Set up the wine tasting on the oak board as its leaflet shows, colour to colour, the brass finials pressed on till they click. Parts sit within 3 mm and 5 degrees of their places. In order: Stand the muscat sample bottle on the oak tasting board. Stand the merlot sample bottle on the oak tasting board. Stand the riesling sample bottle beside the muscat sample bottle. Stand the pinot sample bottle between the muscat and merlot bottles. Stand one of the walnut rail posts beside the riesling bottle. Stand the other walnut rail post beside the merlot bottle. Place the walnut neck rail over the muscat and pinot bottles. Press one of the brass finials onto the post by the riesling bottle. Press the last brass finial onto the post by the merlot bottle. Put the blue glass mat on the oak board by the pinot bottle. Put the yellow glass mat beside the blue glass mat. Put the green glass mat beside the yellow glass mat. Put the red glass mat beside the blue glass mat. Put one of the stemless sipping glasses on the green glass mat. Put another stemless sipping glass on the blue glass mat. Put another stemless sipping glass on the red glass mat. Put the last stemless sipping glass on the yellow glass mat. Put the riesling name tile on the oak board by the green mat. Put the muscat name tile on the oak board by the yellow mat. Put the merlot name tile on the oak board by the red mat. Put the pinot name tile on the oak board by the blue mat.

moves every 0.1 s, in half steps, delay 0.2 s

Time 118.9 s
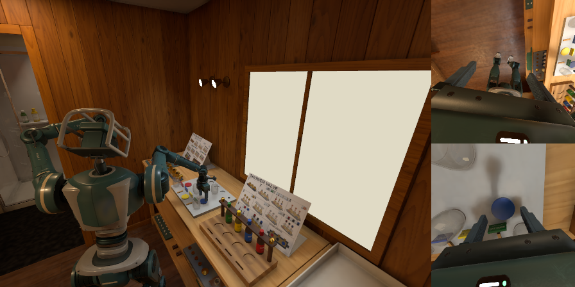C520 R481716541501600500552499415072e417623529 L335620526500600500599500515110e278578478

R500512500
hold
hold
hold
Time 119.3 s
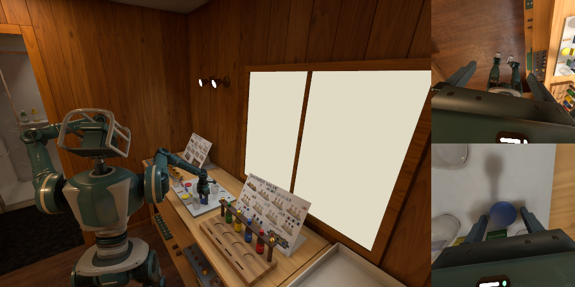C520 R481720541501600500553499415072e418625529 L335620526500600500599500516110e278579478

R500500500500500500460
R500500500500500500460
R500500500500500500460
R500500500500500500460
R500500500500500500490
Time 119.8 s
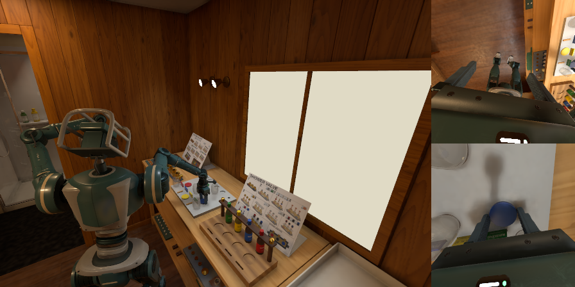C520 R481720541501600500552499415057e418624529 L335620526500600500599500516110e278579478

R500500500500500500490
R500492500500500500490
R500474500
R500462500
R500458500
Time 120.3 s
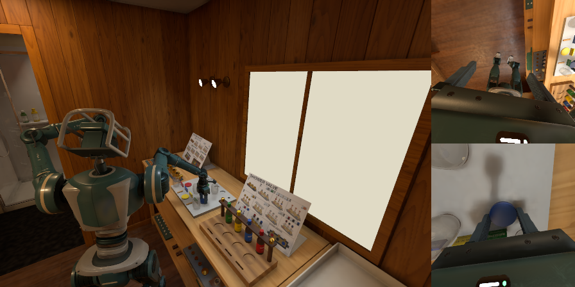C520 R481718541501600500553499415056e417623529 L335620526500600500599500516110e278579478

R500468500
hold
R500498500
hold
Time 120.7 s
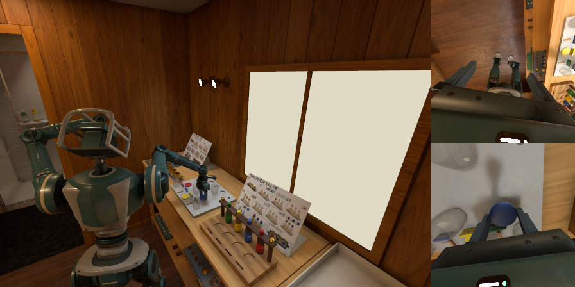C520 R481711541501600500552499415056e416619528 L335620526500600500599500516110e278579478

hold
R500480500
R501458497
R506432483
R513420461e496446489
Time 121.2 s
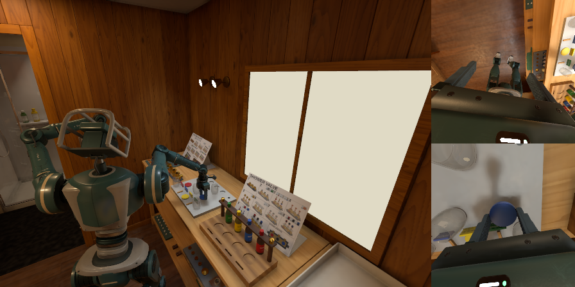C520 R481709541501600500553500415056e415617528 L335620526500600500599500516110e278579478

R522438433e504450491
R530468410e521466497
R534494401498498501500e539482504
R535510398e552492508
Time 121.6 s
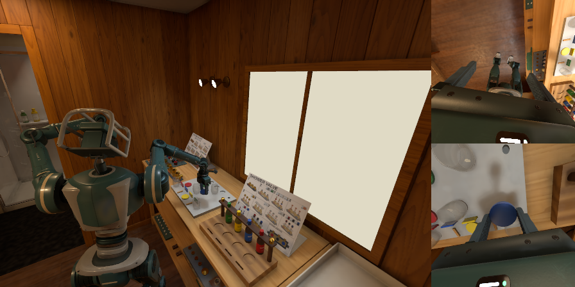C520 R484695530501600500553500415056e416607526 L335620526500600500599500516110e278579478

R536516395
R536518395
R534518396500498500500
R534516396
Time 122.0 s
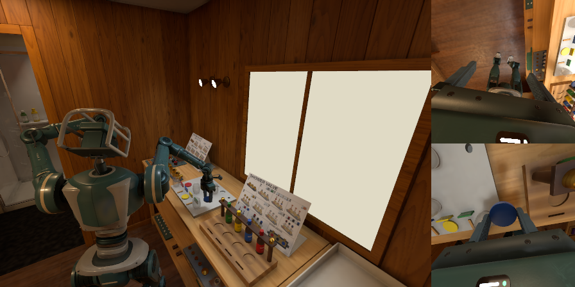C520 R491697507500600499553500415056e429607528 L335620526500600500599499516110e278579478

R537516397
R537516397
R540518400e607522479
R546518401e612524467
